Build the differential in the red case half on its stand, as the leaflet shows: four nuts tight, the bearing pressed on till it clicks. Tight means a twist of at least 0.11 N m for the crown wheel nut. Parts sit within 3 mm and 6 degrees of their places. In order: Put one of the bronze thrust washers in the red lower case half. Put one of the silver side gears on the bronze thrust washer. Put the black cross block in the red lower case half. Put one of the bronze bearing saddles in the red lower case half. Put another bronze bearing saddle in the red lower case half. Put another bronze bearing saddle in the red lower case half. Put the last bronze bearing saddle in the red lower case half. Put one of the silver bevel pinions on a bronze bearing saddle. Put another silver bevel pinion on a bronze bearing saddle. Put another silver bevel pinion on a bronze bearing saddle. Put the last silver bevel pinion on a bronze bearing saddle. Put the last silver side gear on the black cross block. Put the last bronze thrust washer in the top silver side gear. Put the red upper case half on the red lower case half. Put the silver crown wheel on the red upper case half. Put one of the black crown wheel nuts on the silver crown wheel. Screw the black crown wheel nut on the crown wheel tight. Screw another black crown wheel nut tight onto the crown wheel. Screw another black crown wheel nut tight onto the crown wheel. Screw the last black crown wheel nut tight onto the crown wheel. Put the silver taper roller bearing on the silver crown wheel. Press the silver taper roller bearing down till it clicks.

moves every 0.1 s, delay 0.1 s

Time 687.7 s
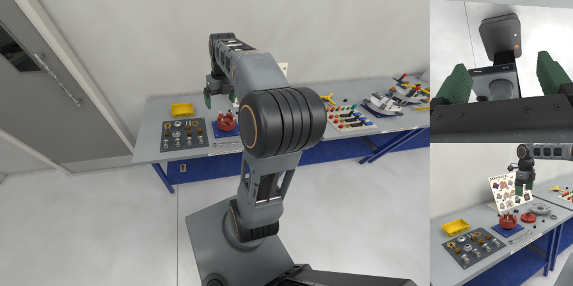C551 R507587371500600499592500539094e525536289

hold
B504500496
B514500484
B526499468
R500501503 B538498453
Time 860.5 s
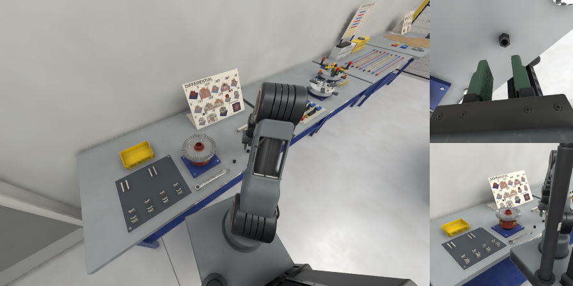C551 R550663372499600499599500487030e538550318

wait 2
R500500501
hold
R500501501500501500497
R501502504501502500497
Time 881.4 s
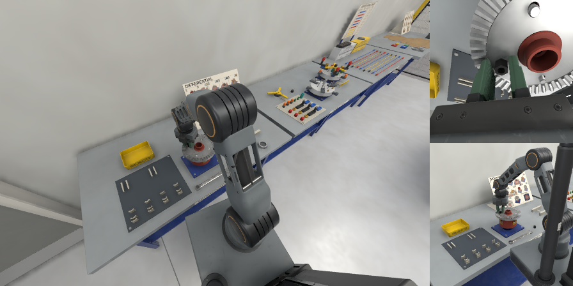C551 R468644363500600500596500474023e506545305

R499500500500455500500
R500500500500462500500
R500500500500473500500
R500500500500485500500
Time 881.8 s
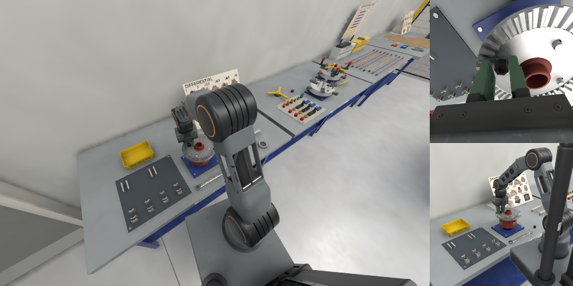C551 R468644363500600500592500540023e506545305

R500500500500494500500
R500500500500498500500
hold
hold
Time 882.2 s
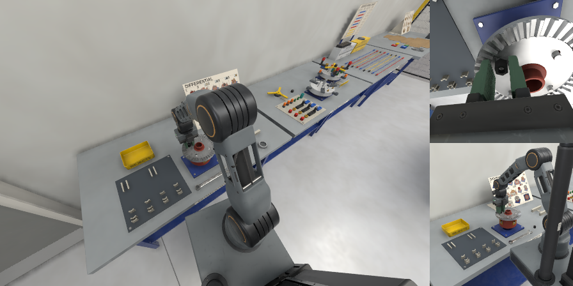C551 R468644363500600500585500553023e506545305

R500500500500500500477
hold
hold
hold
hold
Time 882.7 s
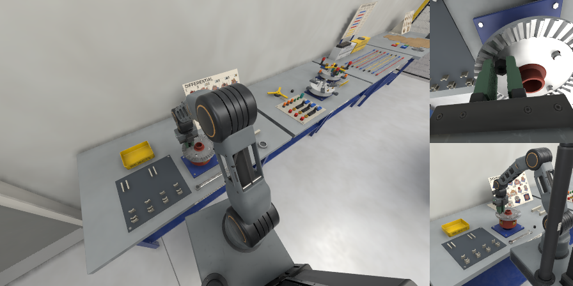C551 R468644363500600500585500553017e506545305

hold
R500500500500501500500
R500500500500503500500
R500500500500509500500
R500500500500518500500
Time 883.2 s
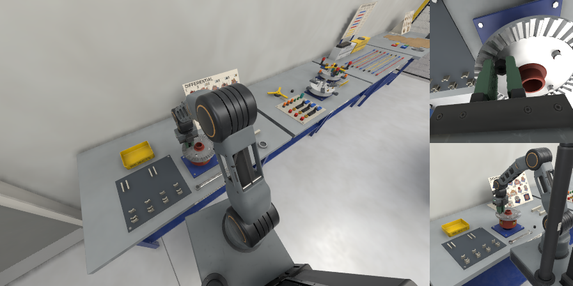C551 R468644363500600500586500552016e506545305

R500500500500527500500
R500500500500535500500
R500500500500539501500
R500500500500539501500
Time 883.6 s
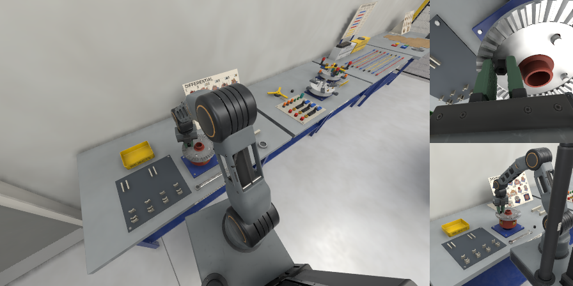C551 R468644363500600500599500516019e506545305

R500500500500535500500
R500500500500530500500
R500500500500522501500
R500500500500512500500
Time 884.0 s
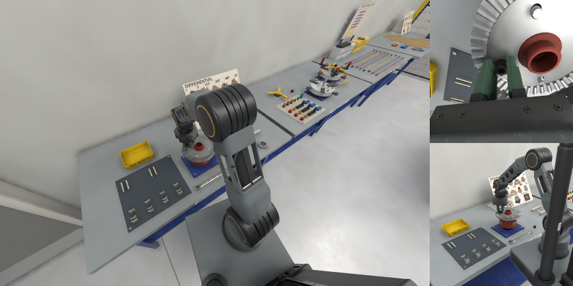C551 R468644363500600500593500463017e506545305

R500500500500504500500
hold
hold
R500500500500502500500
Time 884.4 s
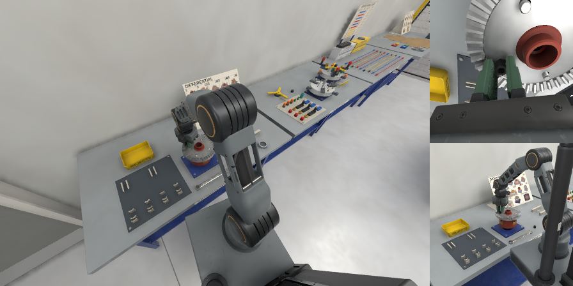C551 R468644363500600500588500453016e506545305

R500500500500506500500
R500500500500514500500
R500500500500522500500
R500500500500531501500
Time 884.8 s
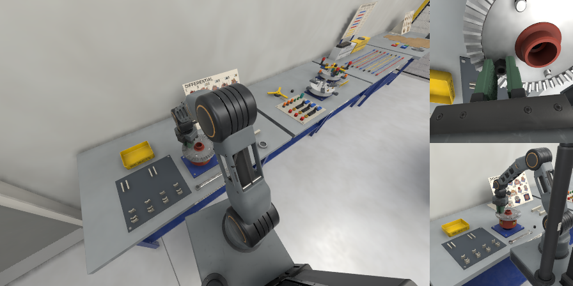C551 R468644363500600500583500445017e506545305

R500500500500537501500
R501500500500539501500
R500500500500539500500
R500500500500534500500
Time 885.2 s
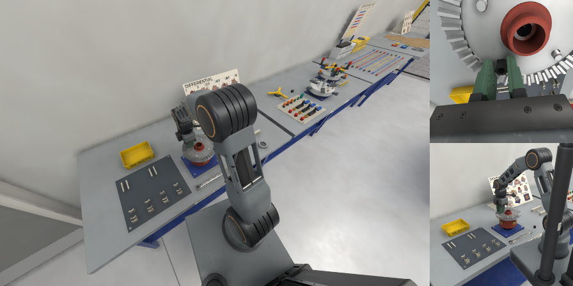C551 R468644363500600500552500414019e506545305

R500500500500526500500
R500500500500516500500
R500500500500508500500
hold
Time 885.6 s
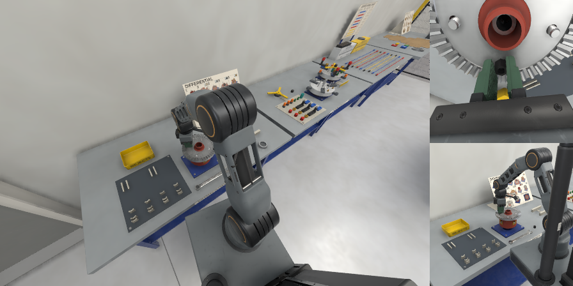C551 R468644363500600500506500400017e506545305

hold
R500500500500500500510
R500500500500500500507
hold
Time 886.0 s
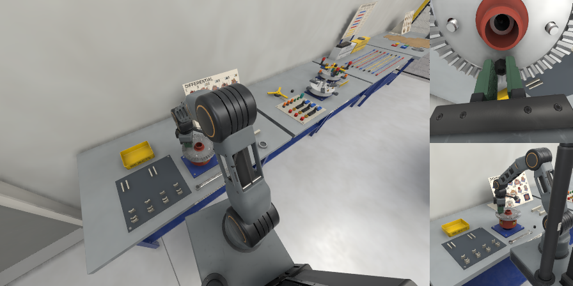C551 R468644363501600500503500400016e506545305

hold
R500499500500499500500
R501499500500497500500
R500500500500493500500
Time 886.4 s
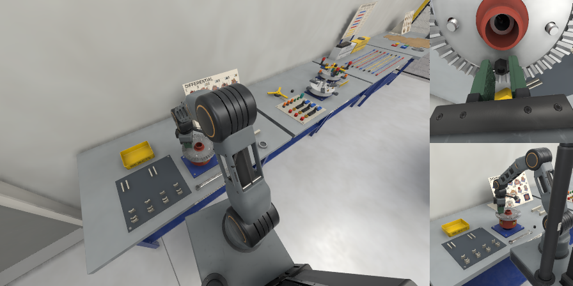C551 R468644363501600500504500400023e506545305

R500500500500483500500
R500500500500472500500
R500500500500462500500
R500500500500455500500
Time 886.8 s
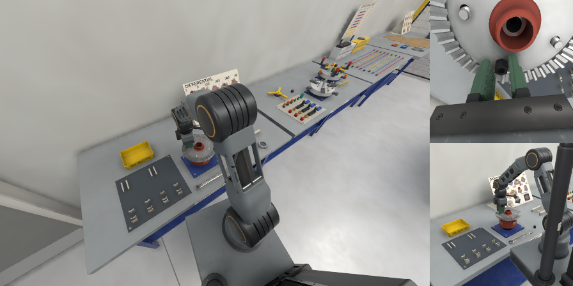C551 R468644363500600500536500407023e506545305

R500500500500452499500
R500500500500451499500
R500500500500451500500
R500500500500451500500
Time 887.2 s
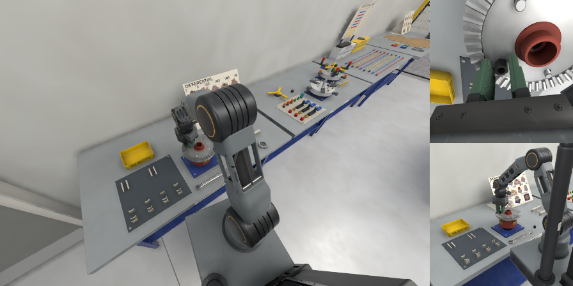C551 R468644363500600500590500456023e506545305

R500500500500451499500
R500500500500452499500
R500500500500458500500
R501500500500467500500
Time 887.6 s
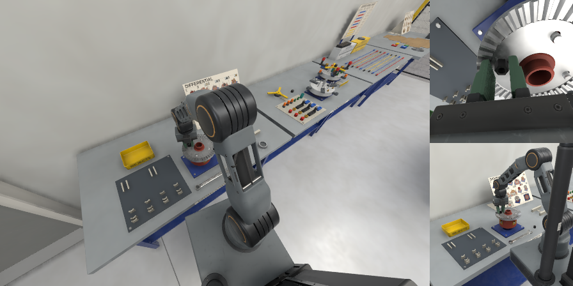C551 R468644363500600500598500520023e506545305

R500500500500479500500
R500500500500490500500
hold
hold
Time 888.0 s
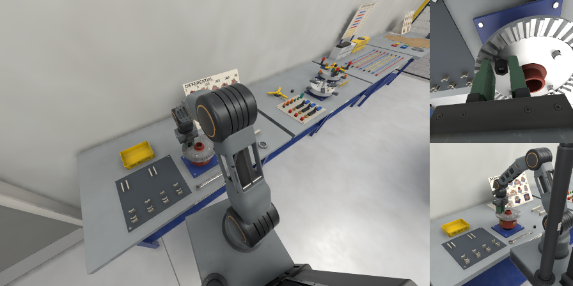C551 R468644363500600500585500553023e506545305

R500500500500500500477
hold
hold
hold
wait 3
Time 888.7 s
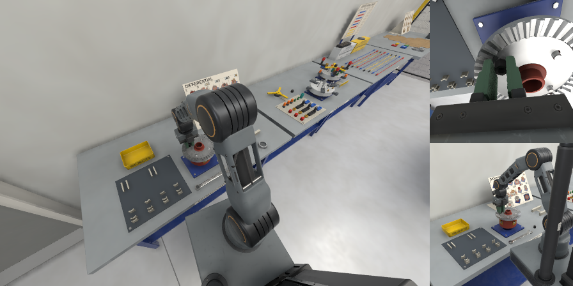C551 R468644363500600500585500553017e506545305

R500500500500502500500
R500500500500505500500
R500500500500513500500
R500500500500523500500
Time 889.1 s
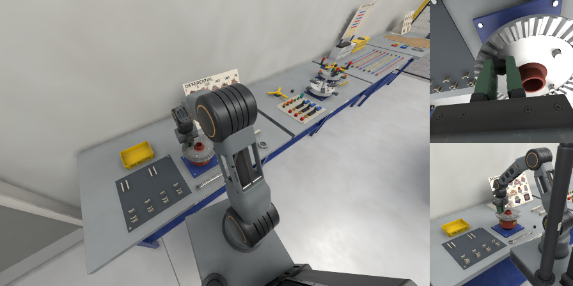C551 R468644363500600500588500548017e506545305

R500500500500532500500
R500500500500537500500
R500500500500539501500
R500500500500538501500
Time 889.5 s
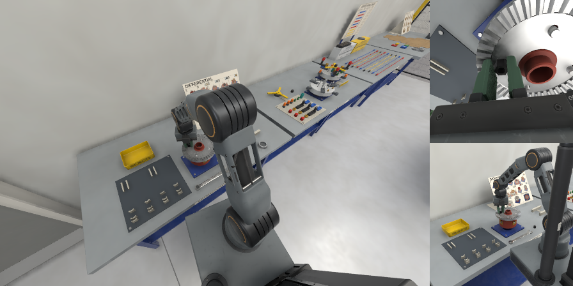C551 R468644363500600500600500501019e506545305

R500500500500533500500
R500500500500526500500
R500500500500516500500
R500500500500508500500
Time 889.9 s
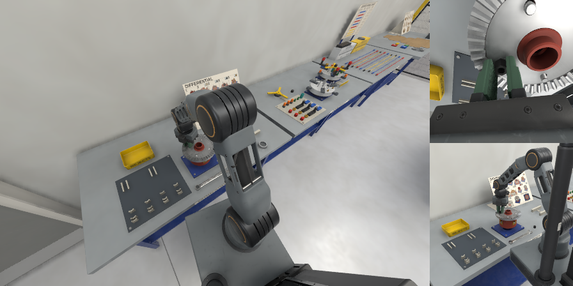C551 R468644363500600500590500457017e506545305

hold
hold
R500500500500503500500
R500500500500506500500
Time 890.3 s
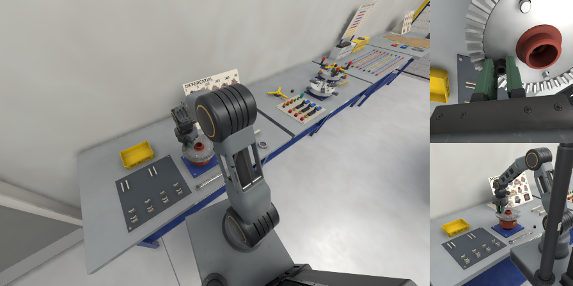C551 R468644363500600500588500452016e506545305

R500500501500507501500
R501500501500507501500
R501500500500505500500
hold
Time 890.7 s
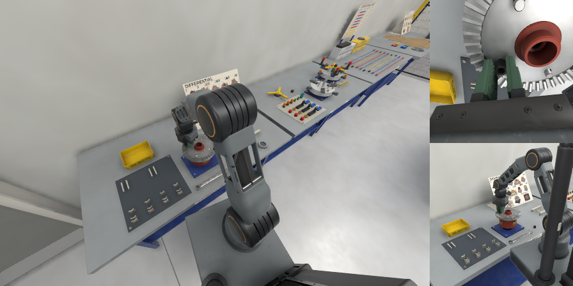C551 R468644363500600500584500446017e507545305

R500500500
hold
R500500500500502500512
hold
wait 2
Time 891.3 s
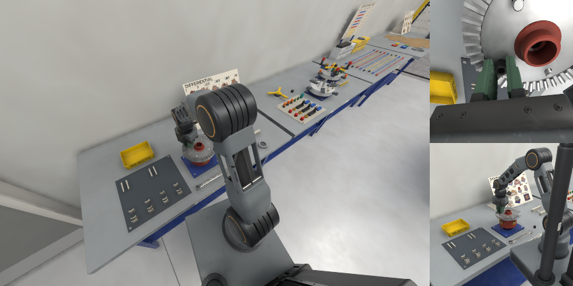C551 R468644363500600500583500445017e506545305

hold
hold
R500499500
R500496500
R500492500
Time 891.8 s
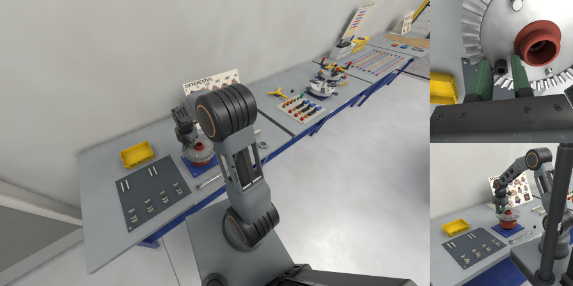C551 R468644363500600500583500444029e506545305

R501488500
R503485500500499500500
R511489499500497500500
R520495498500496500500
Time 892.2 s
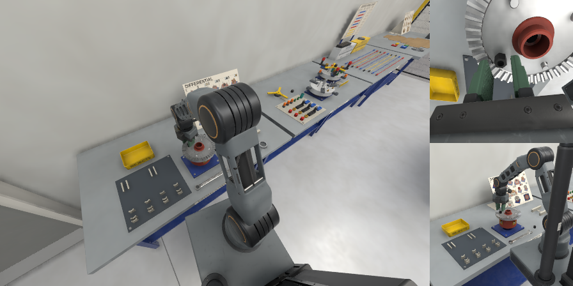C551 R469639363500600500583500444029e508544303

R533499496500493500500
R545500494500490500500
R552500493500489499500
R555501493500488499500
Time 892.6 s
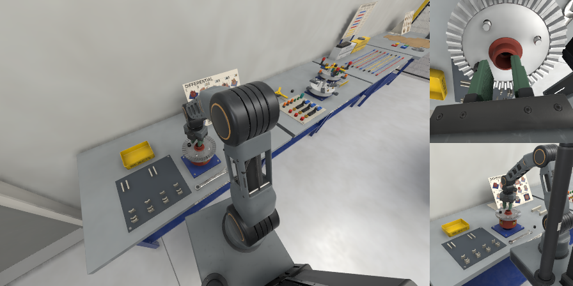C551 R483638361500600500589501454029e515540298

R556506493500488499500
R557513493500488499500
R555523493500488499500
R552532494500488499500
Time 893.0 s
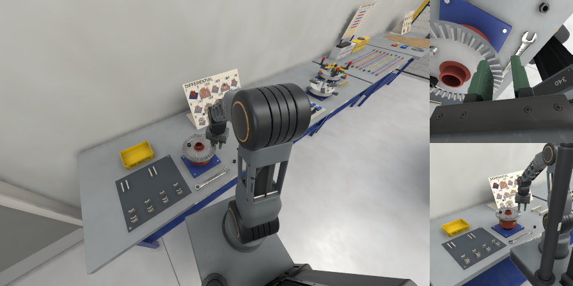C551 R507640358500600501596500471029e523538294

R544538495500490499500
R533539496500493499500
R520534497500496499500
R509526499
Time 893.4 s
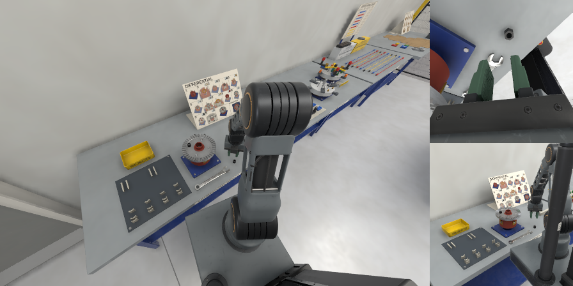C551 R526656355500600500599501485029e527540302

R503517500
R500508500
R500503500500500500500
hold
